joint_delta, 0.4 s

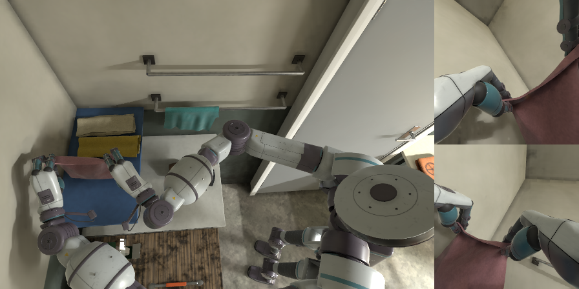R joints 102 3 -78 81 -27 -103 75, 873 106 1418, 81 -48 -34, 29 -18 94, 0, tips 22 48 154, 30 65 155, 5 61 154. L joints 107 35 -84 49 19 32 73, 1046 190 1417, 66 -67 -35, -24 25 -94, 0, tips 21 -46 154, 31 -64 155, 6 -59 154. Torso joints 524. Base. Camera 467 364 2227, 10 -48 -87, -93 -35 8

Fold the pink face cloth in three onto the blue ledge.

R515519498504506517502500t503530488i498479491m502492496 L509477500480522497484501t503468487i498522490m500508495 B500500500
